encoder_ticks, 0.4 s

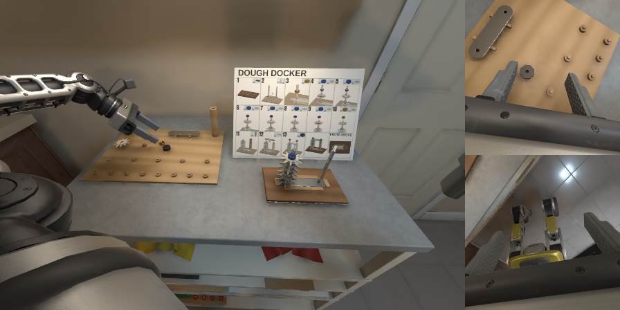R joints 107 35 -65 113 -61 115 -93, 319 -121 288, 0 0 -100, 0 -100 0, 110. L joints 60 107 -74 87 -41 59 -73, 360 539 100, 51 -41 -76, -62 -78 0, 68. Torso joints 410. Base. Head 35 40. Camera 109 49 413, 63 44 -64, 57 -82 0
3271,2446,1306,3330,1355,3353,995,110,2727,3260,1202,3042,1579,2724,1216,68,410,0,0,2048,2447,2502

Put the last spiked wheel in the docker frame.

3271,2445,1306,3330,1355,3353,995,110,2741,3243,1111,2830,1701,2758,1089,68,410,0,0,2048,2447,2502
